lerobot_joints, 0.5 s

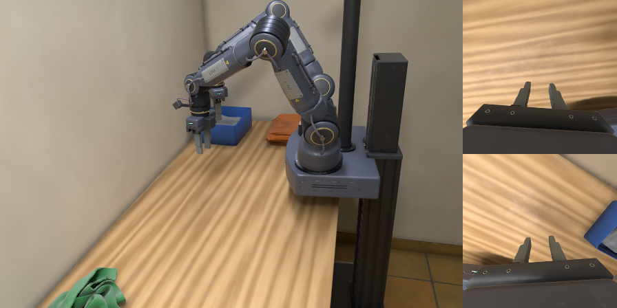R joints -5 32 14 97 -30 62 9, 467 -130 252, 0 0 -100, 42 -91 0, 36. L joints 7 24 18 104 -32 61 7, 444 198 252, 0 0 -100, -34 -94 0, 37. Torso joints 574. Base. Camera 85 1436 809, 19 -89 -41, -98 -19 -5
{"right_j1.pos": -5.0, "right_j2.pos": 31.7, "right_j3.pos": 14.1, "right_j4.pos": 96.7, "right_j5.pos": -30.0, "right_j6.pos": 62.3, "right_j7.pos": 9.1, "right_grip.pos": 33, "left_j1.pos": 7.1, "left_j2.pos": 24.4, "left_j3.pos": 18.1, "left_j4.pos": 103.5, "left_j5.pos": -31.7, "left_j6.pos": 60.7, "left_j7.pos": 7.3, "left_grip.pos": 34, "t1.pos": 574.5, "forward.pos": 0.0, "left.pos": 0.0, "turn_left.pos": 0.0}

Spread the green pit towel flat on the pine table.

{"right_j1.pos": -5.0, "right_j2.pos": 31.6, "right_j3.pos": 14.1, "right_j4.pos": 96.8, "right_j5.pos": -30.0, "right_j6.pos": 62.3, "right_j7.pos": 9.1, "right_grip.pos": 33, "left_j1.pos": 7.0, "left_j2.pos": 24.4, "left_j3.pos": 18.1, "left_j4.pos": 103.6, "left_j5.pos": -31.7, "left_j6.pos": 60.6, "left_j7.pos": 7.3, "left_grip.pos": 34, "t1.pos": 574.5, "forward.pos": 29.3, "left.pos": 148.3, "turn_left.pos": 2.8}
